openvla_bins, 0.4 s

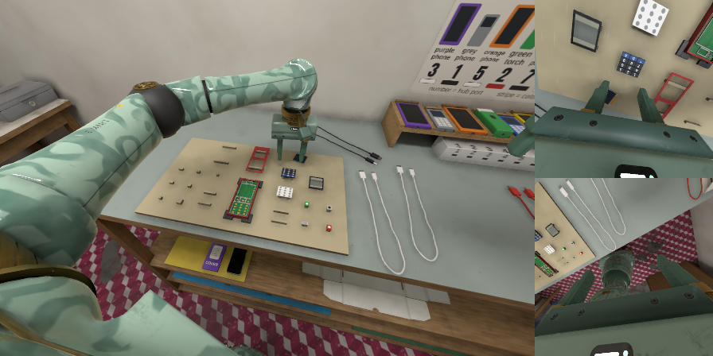R 341 -18 210, 0 68 73, 88 34 -32, 110. L 67 -64 588, 0 69 72, -100 -6 5, 51. Base. Head 28 47. Camera 438, 0 -68 -73

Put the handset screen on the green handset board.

128 128 128 128 128 128 255 152 115 151 128 175 179 117 128 128 128 128 128
